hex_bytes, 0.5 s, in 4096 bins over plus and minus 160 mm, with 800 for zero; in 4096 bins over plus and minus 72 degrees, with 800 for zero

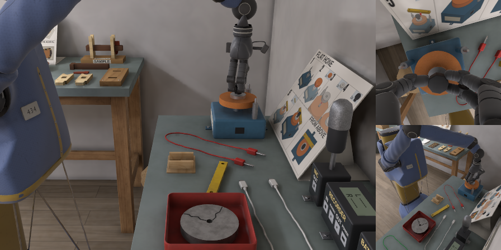R 172 394 1231, 0 100 0, -32 0 -95, 30, tips 0 -30 158, 15 22 159, -15 25 160. Base. Camera 538, 0 39 92, 100 0 0

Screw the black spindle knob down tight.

80180A7F87FC801E18E5C8008008008008008008007F1805800800800
